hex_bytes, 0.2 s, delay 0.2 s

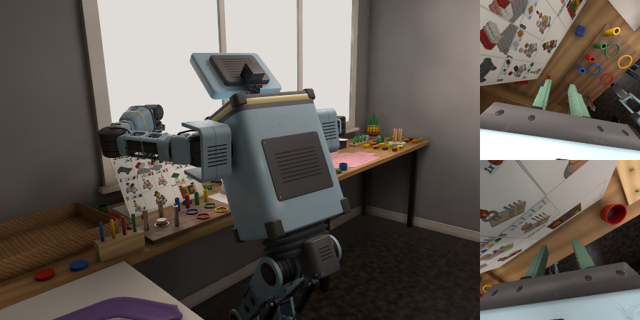R 147 463 1778, 0 100 0, 93 0 36, 47. L -379 336 1542, 0 100 0, 91 0 -42, 33. Base. Camera 584, -1 22 97, 100 4 0

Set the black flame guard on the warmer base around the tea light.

8008008008008008009227FC7FF7FF800800800B2C99A653781
